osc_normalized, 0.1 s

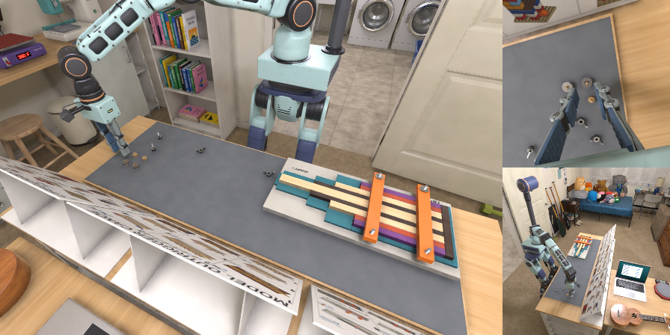R 570 -396 84, -1 1 -100, 2 -100 -1, 32. Base. Camera 949 273 610, -64 -31 -71, -42 91 -1

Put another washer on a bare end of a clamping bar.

[0.000, -0.001, -0.028, 0.000, 0.000, 0.000, 0.54, 0.000, 0.000, 0.000]
